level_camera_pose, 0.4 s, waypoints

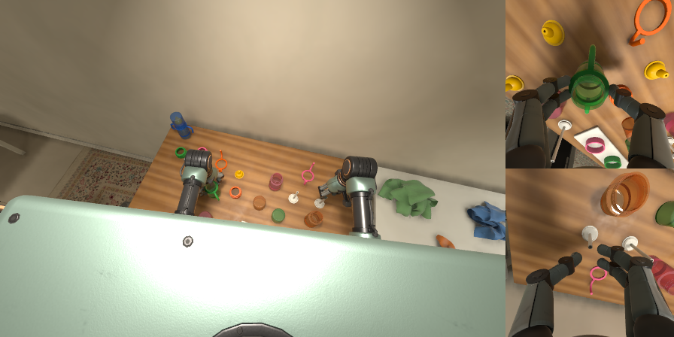R 304 741 235, 0 100 0, -99 0 -10, 22, tips 0 -20 145, 12 19 147, -12 18 147. L -177 782 280, -3 100 -1, 82 3 58, 53, tips 0 35 145, 12 -35 146, -12 -35 146. Base. Camera 874, 0 91 42, 100 0 0
R576685309500600500401500490022t500500500i500500500m500500500 L456696320497600499582503558053t500500500i500500500m500500500 B500500500

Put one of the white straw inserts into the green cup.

R576709309500600500401500490022t500500499 L456695320497600499582503558038t500486498i500511498m500511498
